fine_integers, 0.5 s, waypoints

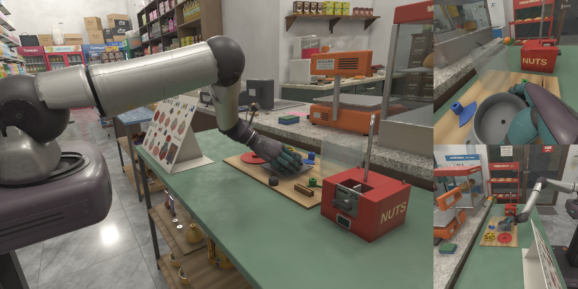R 723 96 49, 68 4 -73, 7 -100 0, 96, tips 16 -15 121, 21 108 123, 4 105 125, -13 107 121, -27 98 106. Base. Camera 128 -511 391, 45 84 -31, 87 -50 -7
72305,9573,4941,-29002,-972,-11513,9600,1593,-1452,12130,2057,10750,12259,363,10545,12506,-1252,10661,12110,-2727,9778,10566,0,0,0

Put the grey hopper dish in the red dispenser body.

72296,9590,8874,-28997,-969,-11526,9093,1294,258,12436,2114,9723,12503,407,9590,12607,-1207,10113,12233,-2798,10097,10359,-9,-3,0
